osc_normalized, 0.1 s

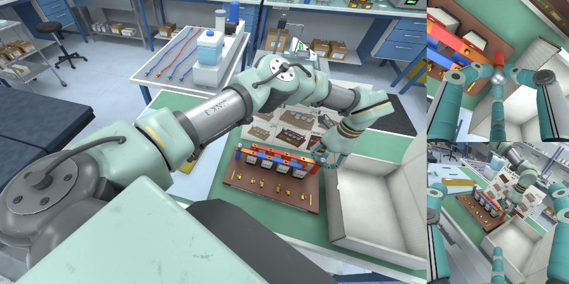R 280 -277 332, 52 84 -12, 84 -53 -11, 142, tips 0 -82 147, 71 41 147, -71 41 147. L 592 -38 107, 1 1 -100, 100 -8 1, 20, tips 0 17 146, 14 -7 146, -18 -10 146. Base. Head 39 51. Camera 86 45 635, 49 39 -78, 62 -78 0

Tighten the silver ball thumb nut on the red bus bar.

[0.000, 0.000, 0.000, 0.000, 0.000, 0.000, -1.00, 0.000, 0.000, 0.000, 0.000, 0.000, 0.000, 0.000, 0.000, 0.000, 0.000, 0.000, 0.000, 0.003, -0.001, -0.331, 0.93, 0.000, 0.000, 0.000, 0.000, 0.000, 0.000, -0.005, 0.001, 0.006, 0.000, 0.000, 0.000, 0.000, 0.000]
